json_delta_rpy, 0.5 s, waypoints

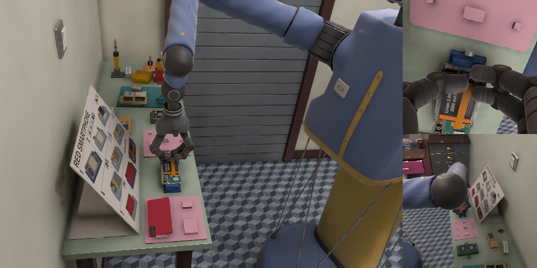R 680 -203 36, 0 0 -100, -100 8 0, 2, tips 0 -14 159, 15 9 159, -15 13 161. Camera 998 709 800, -35 -75 -56, -92 38 7

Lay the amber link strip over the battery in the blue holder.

{"arm": {"position": {"x": -0.1, "y": 0.1, "z": -1.4}, "grip": 0.00, "thumb": {"thumb_x": 0.0, "thumb_y": 1.4, "thumb_z": -0.8}, "index": {"index_x": 0.0, "index_y": 0.4, "index_z": -0.1}, "middle": {"middle_x": 0.0, "middle_y": -2.6, "middle_z": -1.4}}}
